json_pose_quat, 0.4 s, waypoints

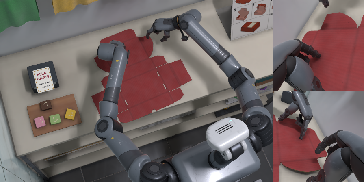R 716 -130 75, -1 25 -97, 62 76 19, 36, tips 17 11 123, 27 82 125, 6 44 75, -13 40 67. L 710 69 23, -13 2 -99, -74 67 11, 68, tips 17 13 122, 28 -99 126, 6 -44 75, -13 -40 67. Base. Camera -21 435 1779, 29 -20 -94, -42 -91 6
{"right": {"position": [0.716, -0.130, 0.075], "rotation": [0.047, -0.326, -0.937, -0.118], "gripper": 0.036, "thumb": [0.017, 0.011, 0.123], "index": [0.027, 0.082, 0.125], "middle": [0.006, 0.044, 0.075], "ring": [-0.013, 0.040, 0.067]}, "left": {"position": [0.710, 0.069, 0.023], "rotation": [0.054, 0.405, -0.912, -0.038], "gripper": 0.068, "thumb": [0.017, 0.013, 0.122], "index": [0.028, -0.099, 0.126], "middle": [0.006, -0.044, 0.075], "ring": [-0.013, -0.040, 0.067]}, "base": [0.000, 0.000, 0.000]}

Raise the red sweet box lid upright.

{"right": {"position": [0.716, -0.153, 0.075], "rotation": [0.108, -0.391, -0.904, -0.133], "gripper": 0.069, "thumb": [0.017, -0.013, 0.121], "index": [0.029, 0.105, 0.124], "middle": [0.006, 0.044, 0.076], "ring": [-0.013, 0.041, 0.067]}, "left": {"position": [0.685, 0.065, 0.045], "rotation": [0.064, 0.422, -0.903, -0.054], "index": [0.029, -0.101, 0.125]}}
